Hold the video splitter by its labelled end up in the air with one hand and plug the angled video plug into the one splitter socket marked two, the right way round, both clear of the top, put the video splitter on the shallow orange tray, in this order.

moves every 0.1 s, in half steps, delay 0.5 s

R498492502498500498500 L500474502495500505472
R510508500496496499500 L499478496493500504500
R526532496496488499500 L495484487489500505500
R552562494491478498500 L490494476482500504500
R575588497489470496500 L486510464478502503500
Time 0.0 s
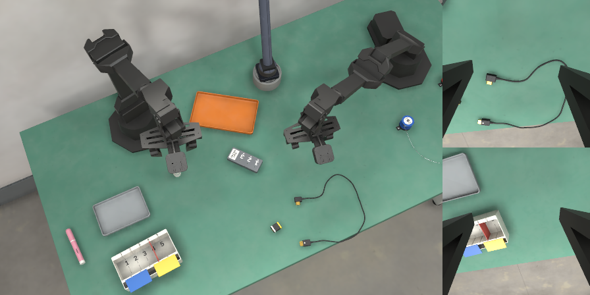C566 R452804381494600496597507522066 L546835399503600501597497525066

R591608504487462495500 L482520457476504503500
R599618513484458493500 L483514453472504504500
R600624525484454491500 L485506450468506505500
R598624535484454491500 L487504450468506503500
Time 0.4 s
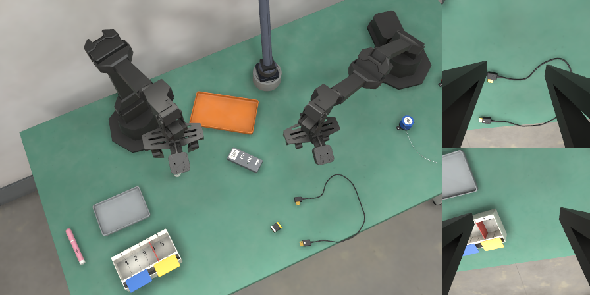C566 R456810381495600494596507529066 L545837396503600497597498525038

R593624549483452489500 L487496452466510505500
R585622561485450489500 L488492454466512505500
R575620571485450489500 L488492456466514505500
R565614580485450489500 L488492458466514504500
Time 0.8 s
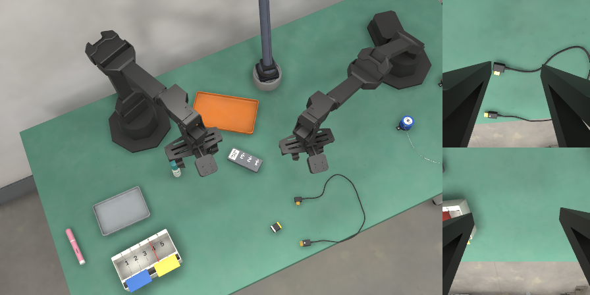C566 R469825382499599487588507547066 L542847390504599489597499524038

R553604580487454489500 L487490462468514503500
R541594581489456488500 L489488468472514504500
R528582572492462490500 L490486474474514504500
R518572564492466492500 L491486477479514505500
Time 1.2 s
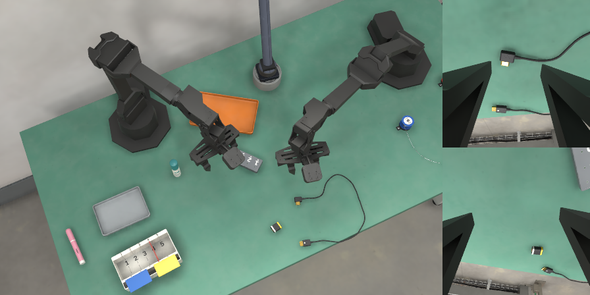C566 R483844390509598481572507569066 L541856383505597476598500518038

R511558549494474493500 L492484483482510504500
R505546534495482495500 L491482488485508505500
R504532520 L492476492
L492468494
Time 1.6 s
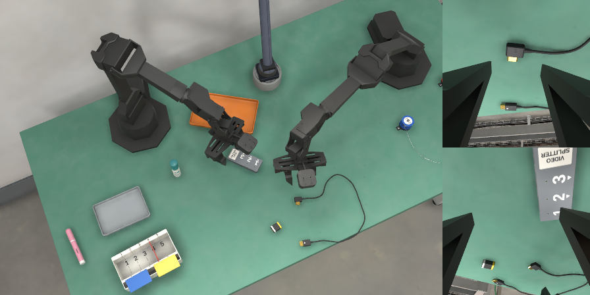C566 R491860403520596480553507584066 L540865378505594466599499511038

L493458495
hold
L493450495493500506500
R500504500 L495456495
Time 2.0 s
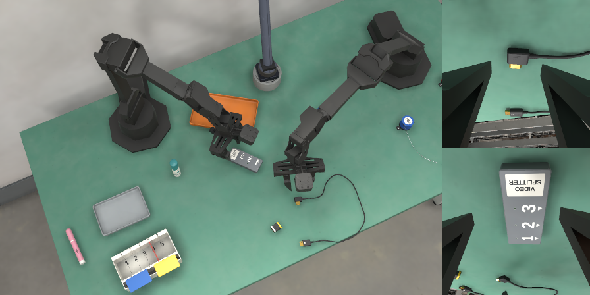C566 R492868409525595481543507590066 L540871376504592461600498507038

R500508498 L495468495495500503500
R499512496 L496482493
R501514494500502498500 L498496492497500503500
R501520494502504498500 L502508491
